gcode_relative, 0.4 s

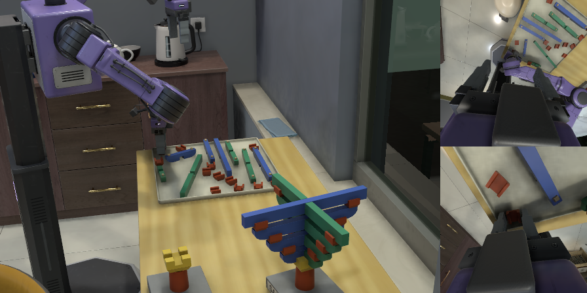R 325 -64 25, -1 0 -100, -39 -92 1, 35. L 421 -53 402, 0 0 -100, 0 -100 0, 94. Base. Camera -190 -1789 772, 36 85 -39, 91 -41 -4

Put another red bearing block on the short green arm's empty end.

T1 G91 G1 X-0.1 Y-0.1 Z-1.0
